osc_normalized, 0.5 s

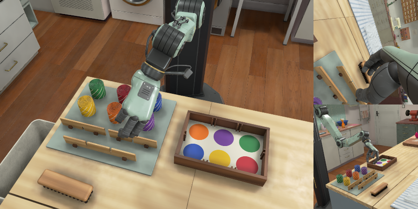R 685 -351 160, -19 -47 -86, 95 -30 -4, 49, tips 20 22 148, 30 89 150, 8 91 149, -13 49 79. Camera 1175 -313 801, -64 6 -76, 13 99 -3

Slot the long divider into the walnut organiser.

[-0.053, -0.580, -0.284, -0.298, 0.075, -0.165, 0.11, 0.000, -0.010, 0.001, 0.002, 0.016, 0.001, 0.000, 0.009, 0.000, 0.000, 0.000, 0.000]
